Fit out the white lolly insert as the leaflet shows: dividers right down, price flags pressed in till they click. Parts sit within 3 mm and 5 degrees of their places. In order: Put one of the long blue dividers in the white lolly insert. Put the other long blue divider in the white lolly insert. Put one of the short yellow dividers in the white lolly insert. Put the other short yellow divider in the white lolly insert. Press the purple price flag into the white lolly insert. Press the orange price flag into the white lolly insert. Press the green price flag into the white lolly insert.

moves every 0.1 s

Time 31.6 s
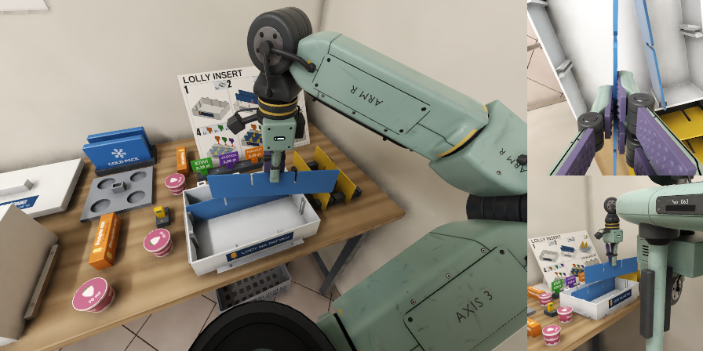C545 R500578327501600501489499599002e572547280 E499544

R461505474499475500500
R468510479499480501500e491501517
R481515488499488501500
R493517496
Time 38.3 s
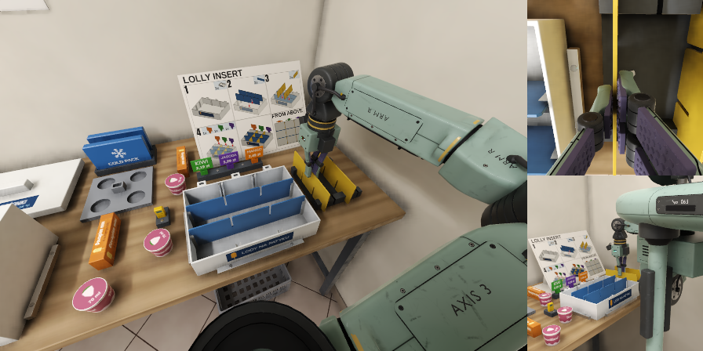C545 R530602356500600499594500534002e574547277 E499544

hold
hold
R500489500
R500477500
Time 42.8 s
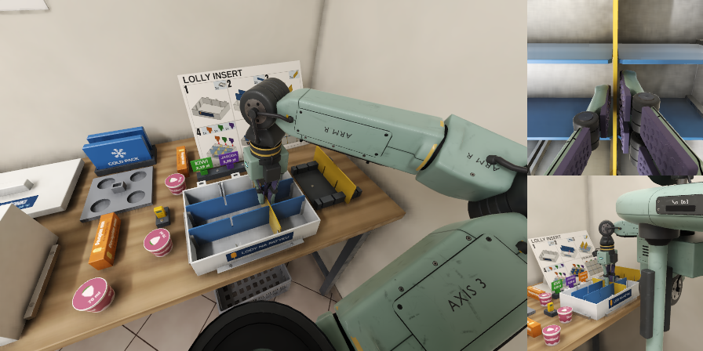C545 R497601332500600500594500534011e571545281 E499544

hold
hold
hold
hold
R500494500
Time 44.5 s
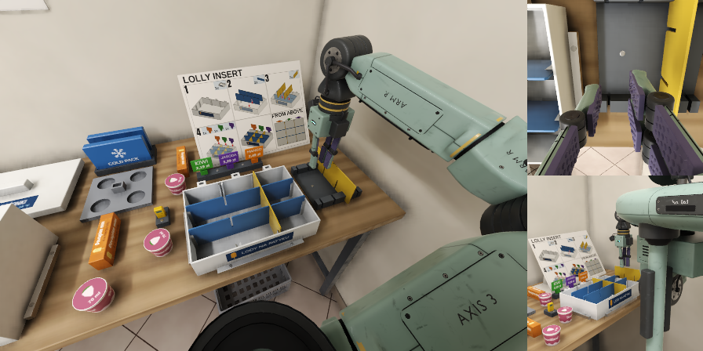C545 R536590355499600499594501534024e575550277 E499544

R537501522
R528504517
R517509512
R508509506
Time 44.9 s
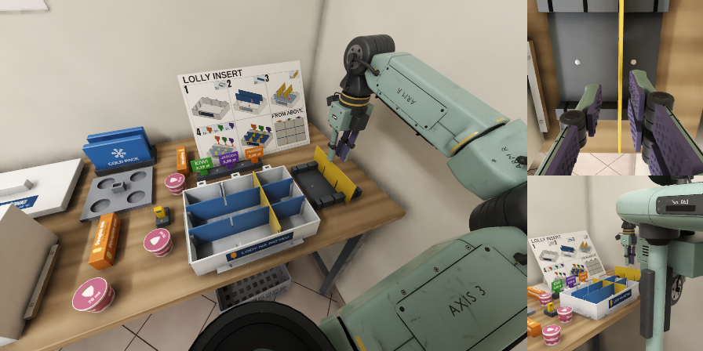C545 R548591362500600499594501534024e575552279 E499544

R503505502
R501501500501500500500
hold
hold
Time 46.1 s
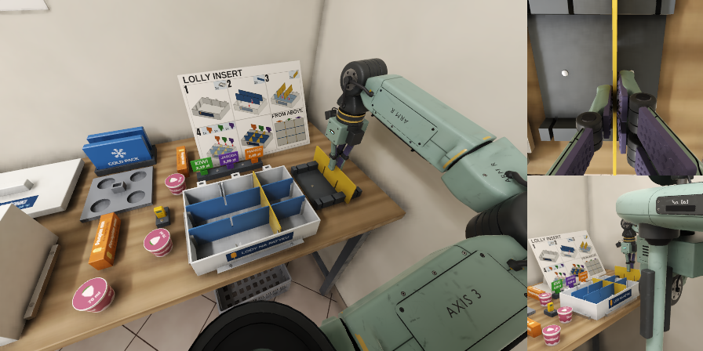C545 R549601363500600500594500534003e576557279 E499544

hold
R500491500
R500479500
R500465500
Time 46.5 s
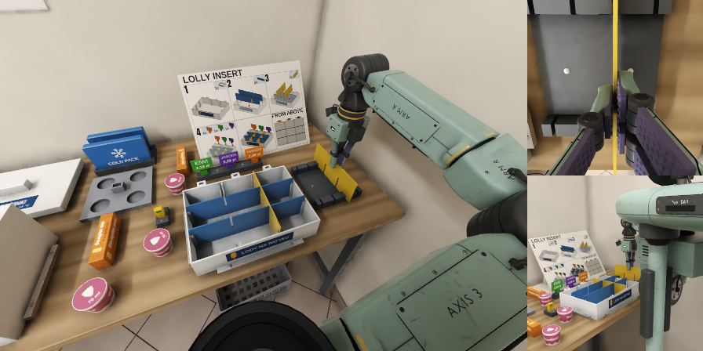C545 R549597363500600500594500534002e576555279 E499544

R498457499
R492455496
R483460491
R469475484
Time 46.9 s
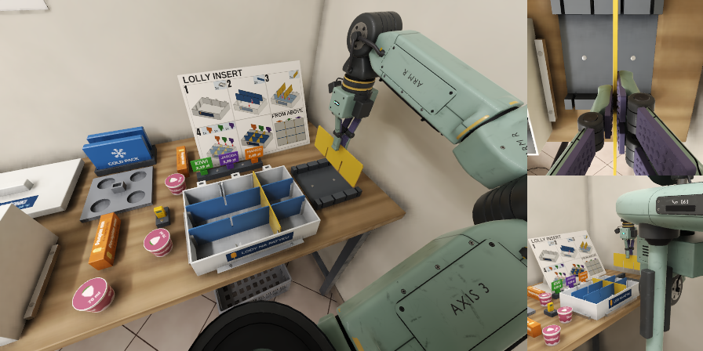C545 R546580361500600500594500534002e572546279 E499544

R458491478
R453500474
R451501474
R452501474
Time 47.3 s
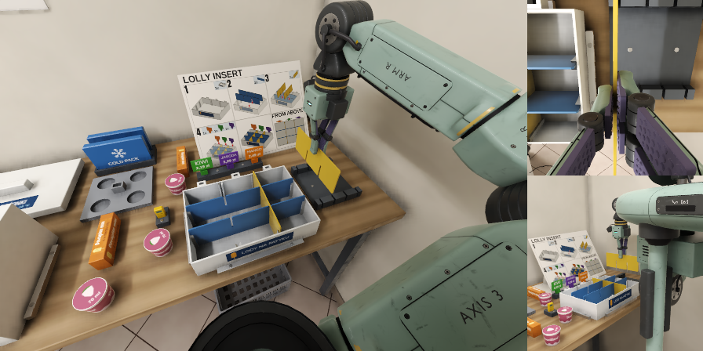C545 R527578352501600500594499534002e571542277 E499544

R451501474
R451501474
R451500475
R451500475e492498515
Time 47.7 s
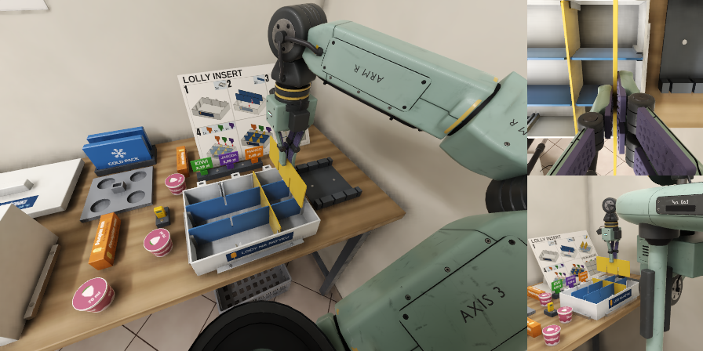C545 R507578341501600500594499534002e568538278 E499544

R451501474e491504522
R451501474e488501523
R452501474e485503528
R456500476e484500526
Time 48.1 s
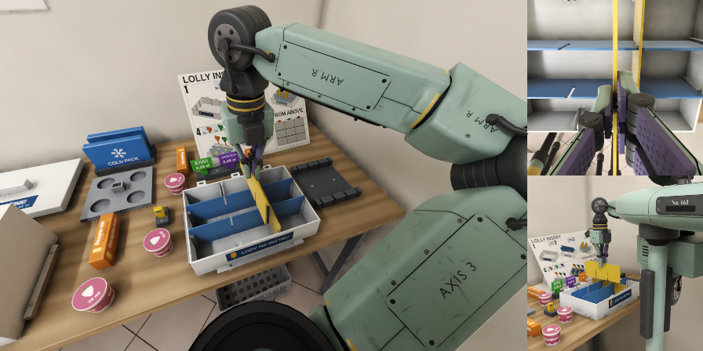C545 R487578330501600500594499534002e563538288 E499544

R464502481e484496520
R474506487e488502518
R484510492e494513519
R493508497e498513513
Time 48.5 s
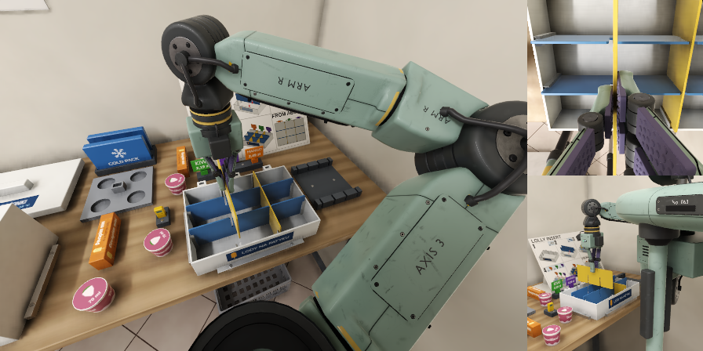C545 R475580324500600500594500534002e559539296 E499544

R498503499e500506505
hold
hold
R500502501
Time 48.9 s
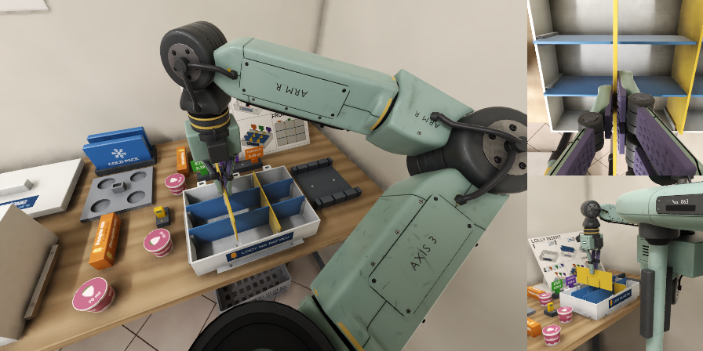C545 R475581324500600500594500534002e559541297 E499544

R500504501
R500506501
R500508500
R500511500
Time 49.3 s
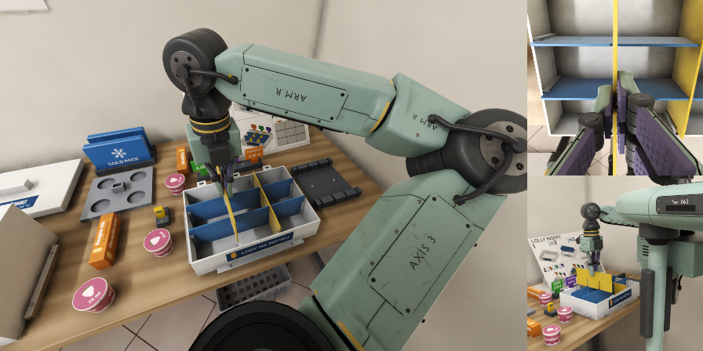C545 R475583324500600500594500534002e559542298 E499544

R500514500
R500519500
R500521500
R500522500
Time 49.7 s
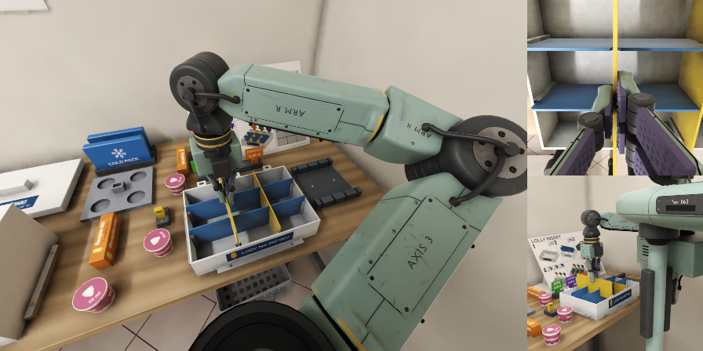C545 R475591324500600500594500534002e560545298 E499544

R500522500
R500519500
R500516500
R500512500
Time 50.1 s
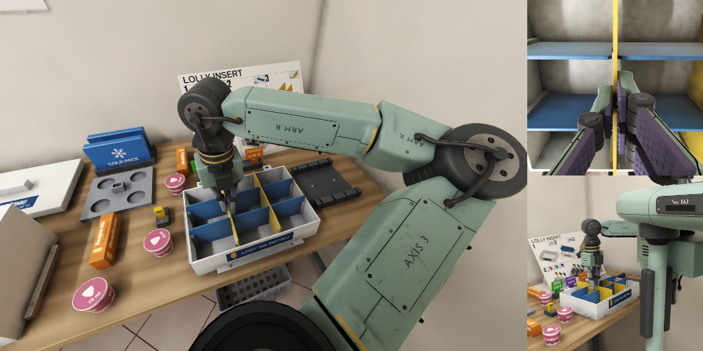C545 R475599324500600500594500534002e561548299 E499544

R500508500
R500504500
hold
hold
R500500500
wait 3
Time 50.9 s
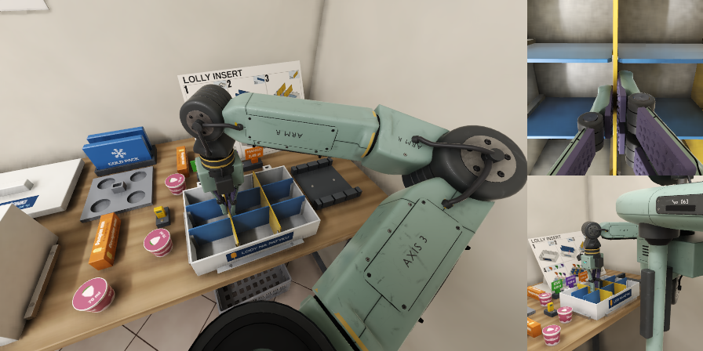C545 R475601324500600500594500534002e561548299 E499544

R500500500500500500518
hold
hold
hold
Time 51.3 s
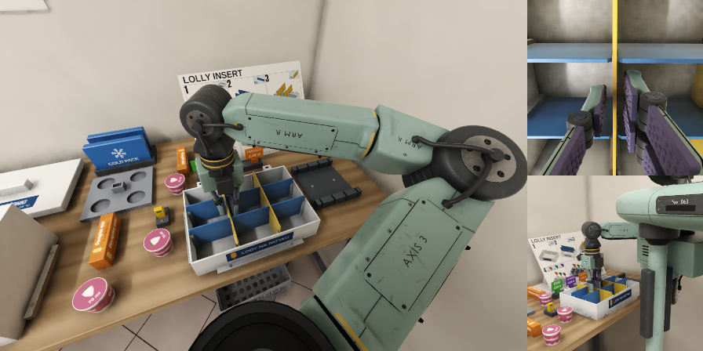C545 R475601324500600500594500534020e561548299 E499544

hold
hold
R500497500
R500488500
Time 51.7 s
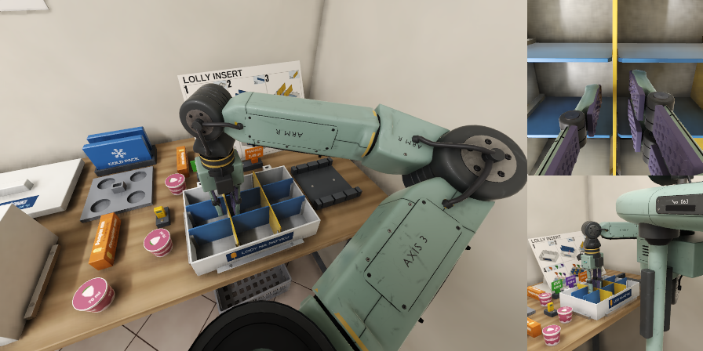C545 R475600324500600500594500534024e561548299 E499544

R500479503500498500500
R499474509500492500500
R498477517500485500500
R497486525500478500500
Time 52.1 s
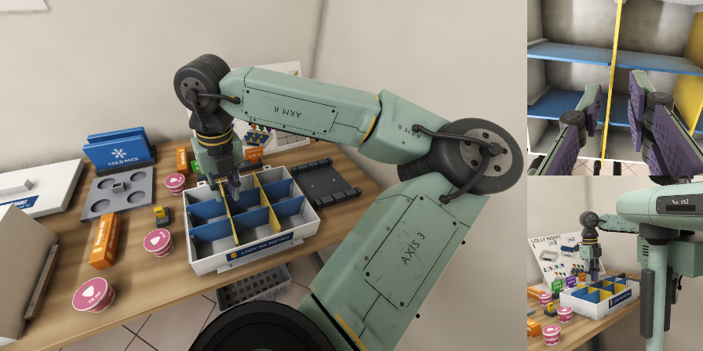C545 R474591329500600500588500548024e559546300 E499544

R497495531500473500500
R496499533500470500500
R496499533500470500500e487509517
R496498533501471500500e487498511
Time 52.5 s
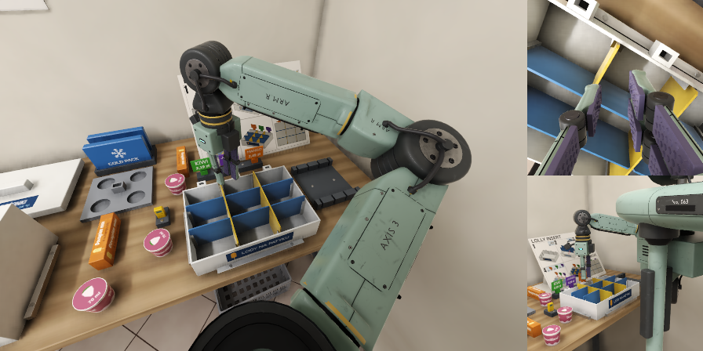C545 R473590343499600499560501580024e554552308 E499544

R497498533501471499500e486497511
R496498533501471500500
R496499533501471500500e486504513
R496499533501471500500e485495509
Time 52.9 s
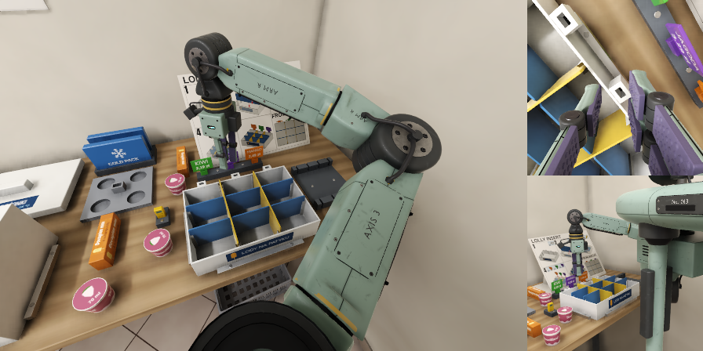C545 R471589356500600499523501597024e548552314 E499544

R496499532501470500500e484496510
R496498532501471500500
R496499530501473500500
R497501527501476500500
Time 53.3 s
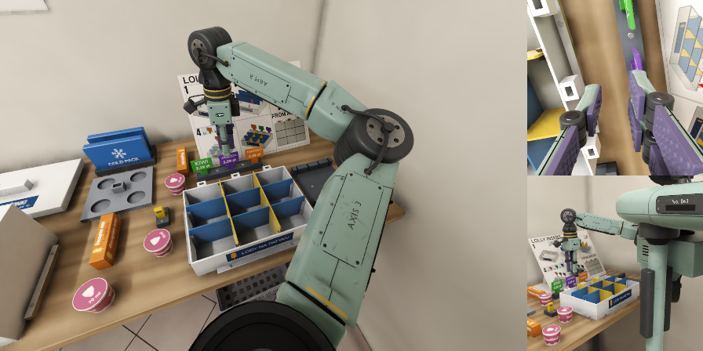C545 R470589368500600499487501599024e541552319 E499544

R498504521501481500500
R499508514501487500500e494502504
R499508508501492500500e497498501
R499505504
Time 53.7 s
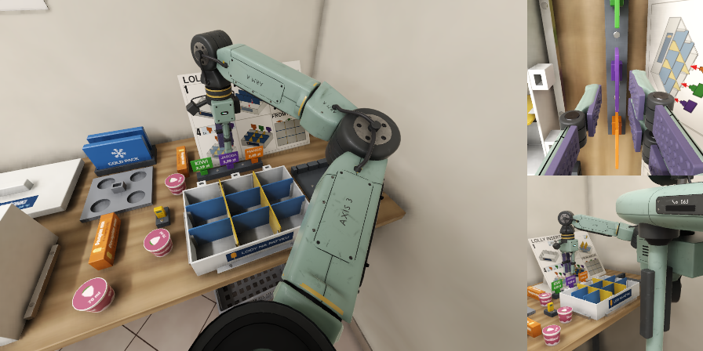C545 R469591375500600500466500594024e538553321 E499544

hold
hold
hold
R500507500
R500516500
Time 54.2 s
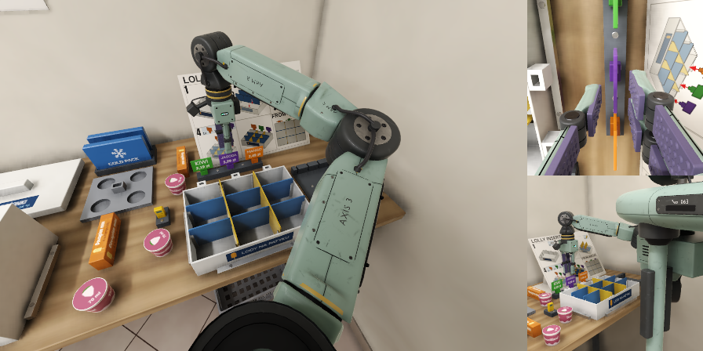C545 R469592375500600500466500594024e538554321 E499544

R500523500
R500525500500500500476
R500522500
R500516500
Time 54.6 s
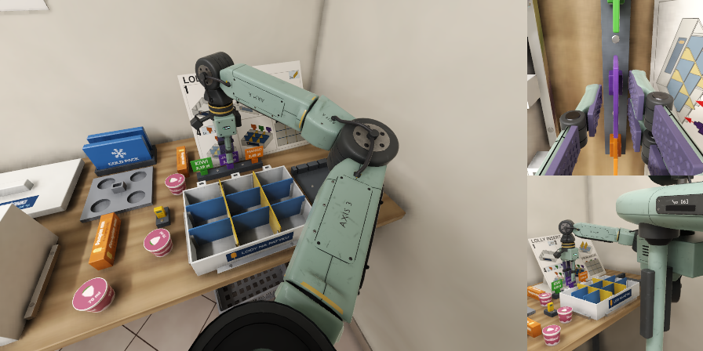C545 R469601375500600500466500594023e540559322 E499544

R500508500
hold
hold
hold
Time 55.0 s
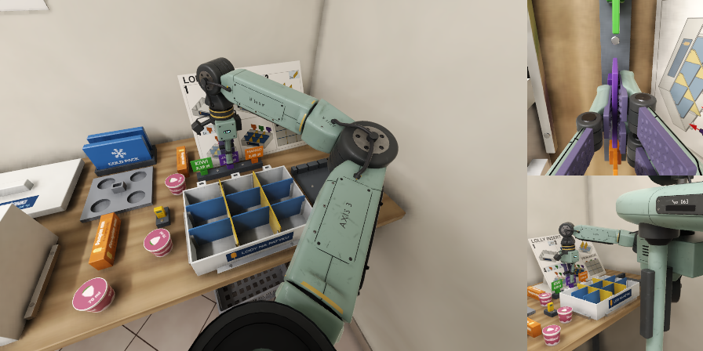C545 R469604375500600500466500594003e540560322 E499544

hold
hold
R500489500
R500478500
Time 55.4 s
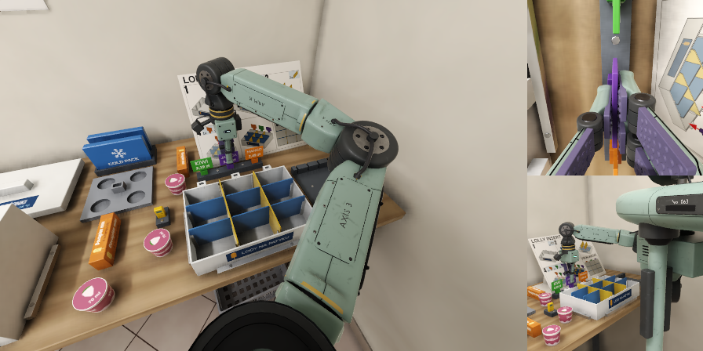C545 R469603375500600500466500594003e540559321 E499544

R501465499
R505459498
R519465493
R535475487
